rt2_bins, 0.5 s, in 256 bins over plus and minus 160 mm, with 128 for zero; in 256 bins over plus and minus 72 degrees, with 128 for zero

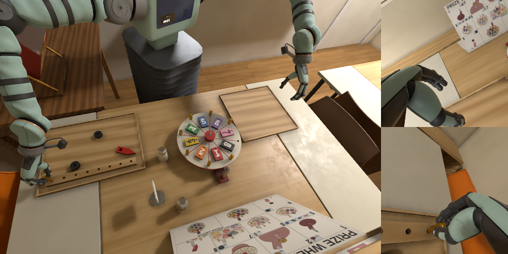R 327 -714 63, 0 0 -100, 50 -86 0, 6, tips 13 29 104, 18 48 105, 3 47 106. L 622 192 192, -7 -29 -96, -97 26 -1, 57, tips 13 -4 104, 18 -74 105, 4 -74 105. Base. Camera 765 -479 706, -40 39 -83, 62 78 7

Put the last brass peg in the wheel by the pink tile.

0 139 153 174 128 128 135 255 128 128 128 128 128 128 128 128 128 128 128 128 128 128 128 72 128 128 128 128 128 128 128 128 128 128 128 128
